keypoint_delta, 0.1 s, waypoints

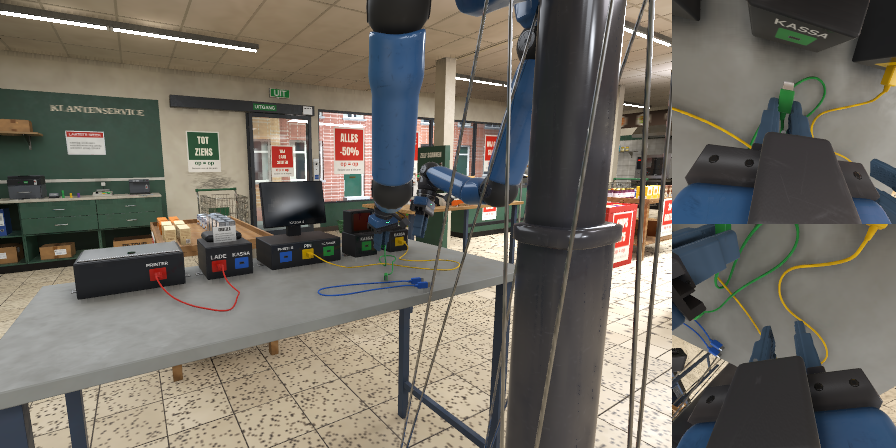R 287 223 1245, -23 94 -23, 51 32 80, 28. L 153 264 1240, -4 93 37, 86 -15 49, 16. Base. Camera 320, 0 15 99, 100 1 0

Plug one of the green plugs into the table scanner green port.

R515494486542522528529503539 L497507525470505484497497499 B500500500
